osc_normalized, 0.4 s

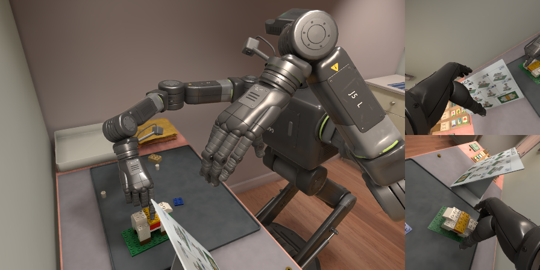R 603 -9 123, -1 0 -100, 3 100 0, 67, tips 15 -10 124, 15 101 125, 6 43 75, -10 40 66, -21 39 60. L 525 259 396, 0 0 -100, -100 0 0, 96, tips 15 12 123, 21 -106 124, 4 -106 125, -13 -107 122, -28 -104 102. Base. Camera 782 545 656, -48 -73 -48, -84 54 2

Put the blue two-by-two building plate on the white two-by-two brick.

[-0.288, -0.137, 0.007, -0.004, -0.004, -0.103, 0.08, 0.000, 0.054, 0.003, 0.004, -0.102, -0.095, 0.000, 0.000, 0.000, 0.000, 0.000, 0.000, 0.000, 0.000, 0.000, 0.000, 0.000, 0.000, 0.000, 0.000, 0.000, -1.00, 0.000, 0.000, 0.000, 0.000, 0.000, 0.000, 0.000, 0.000, 0.000, 0.000, 0.000, 0.000, 0.000, 0.000, 0.000, 0.000, 0.000, 0.000]
